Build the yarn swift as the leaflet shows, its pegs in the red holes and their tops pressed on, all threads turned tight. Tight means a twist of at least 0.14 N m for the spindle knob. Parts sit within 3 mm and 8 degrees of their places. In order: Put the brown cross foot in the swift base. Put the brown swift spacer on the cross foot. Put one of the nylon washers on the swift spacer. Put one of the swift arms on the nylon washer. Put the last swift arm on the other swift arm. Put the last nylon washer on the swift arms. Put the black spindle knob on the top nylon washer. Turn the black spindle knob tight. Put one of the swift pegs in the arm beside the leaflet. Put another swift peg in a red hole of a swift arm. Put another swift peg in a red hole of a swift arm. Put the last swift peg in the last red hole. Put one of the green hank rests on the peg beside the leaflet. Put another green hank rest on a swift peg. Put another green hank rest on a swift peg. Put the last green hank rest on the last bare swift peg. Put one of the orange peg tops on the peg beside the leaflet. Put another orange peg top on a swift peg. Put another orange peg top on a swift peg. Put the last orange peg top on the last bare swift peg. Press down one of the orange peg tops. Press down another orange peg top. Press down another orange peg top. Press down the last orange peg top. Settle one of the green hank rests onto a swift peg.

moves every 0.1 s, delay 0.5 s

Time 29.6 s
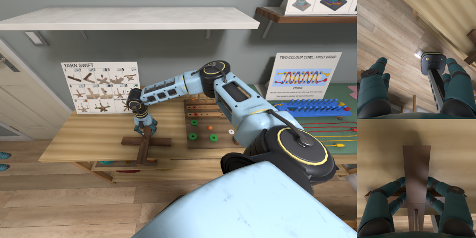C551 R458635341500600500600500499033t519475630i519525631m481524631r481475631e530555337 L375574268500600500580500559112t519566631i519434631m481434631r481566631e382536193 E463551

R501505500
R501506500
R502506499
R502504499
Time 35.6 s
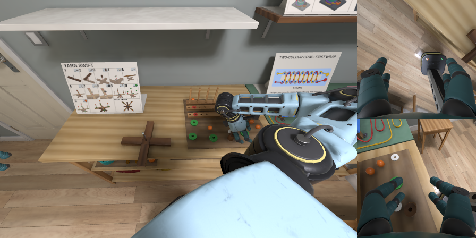C551 R579623326563575482473500404051t519466631i519534631m481534631r481466631e605551300 L375574268500600500580500559112t519566631i519434631m481434631r481566631e382536194 E463551

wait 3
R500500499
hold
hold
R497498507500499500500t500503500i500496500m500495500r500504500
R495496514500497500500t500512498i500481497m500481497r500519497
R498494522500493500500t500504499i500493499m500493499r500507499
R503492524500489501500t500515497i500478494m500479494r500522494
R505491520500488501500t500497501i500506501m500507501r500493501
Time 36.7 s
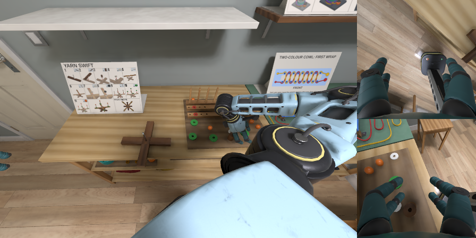C551 R579623326563576482473500404051t519466631i519534631m481534631r481466631e605551301 L375574268500600500580500559112t519566631i519434631m481434631r481566631e382536194 E463551

R502491513500488500500
R492491502500488500500t500492502
R484493493501488500500
R481500490500490500500i500503501r500498501
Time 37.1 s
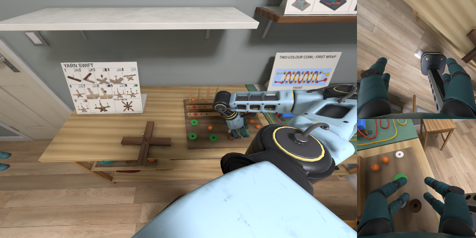C551 R579622332564576486479500402030t519475629i519521629m481521629r481479629e604551303 L375574268500600500580500559112t519566631i519434631m481434631r481566631e382536194 E463551

R484507490500494500500
R490512493500497500500
R496513496
R499509498
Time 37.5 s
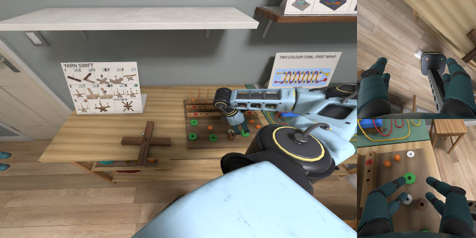C551 R577619335565576495493500400041t519471631i519528631m481529631r481471631e604551303 L375574268500600500580500559112t519566631i519434631m481434631r481566631e382536194 E463551

hold
hold
hold
R501506499
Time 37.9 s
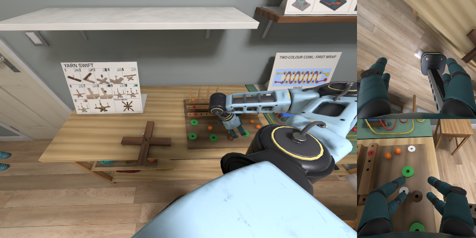C551 R573622333565576499499500400043t519471631i519530631m481529631r481471631e602552306 L375574268500600500580500559112t519566631i519434631m481434631r481566631e382536194 E463551

R501512500
R501518500
R500520500
R500518499
R500513499
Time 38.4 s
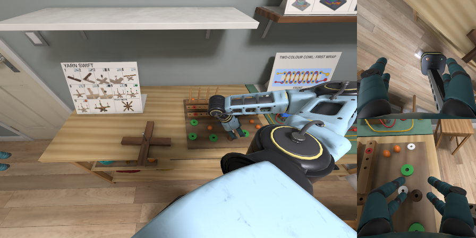C551 R573623333565576499499500400043t519471631i519530631m481529631r481471631e602552307 L375574268500600500580500559112t519566631i519434631m481434631r481566631e382536194 E463551

R500507499
hold
hold
R501500499
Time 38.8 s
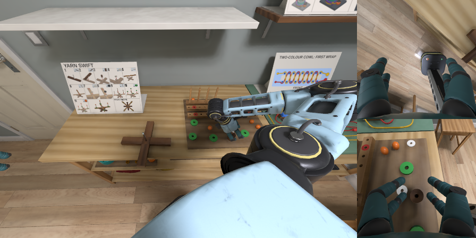C551 R573629333565576499499500400043t519471631i519530631m481529631r481471631e600553309 L375574268500600500580500559112t519566631i519434631m481434631r481566631e382536194 E463551

hold
hold
Rm500490500r500510500
hold
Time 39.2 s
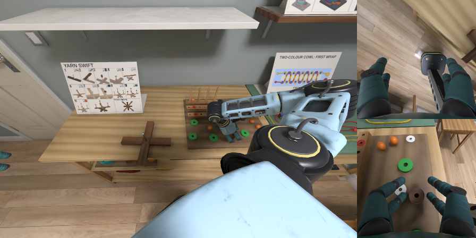C551 R573632333565576499499500400043t519471631i519530631m481529631r481471631e599553310 L375574268500600500580500559112t519566631i519434631m481434631r481566631e382536194 E463551

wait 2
Rm500496500r500504499
Rm500495500r500506499
Rm500493500r500507498
Rm500492500r500509498
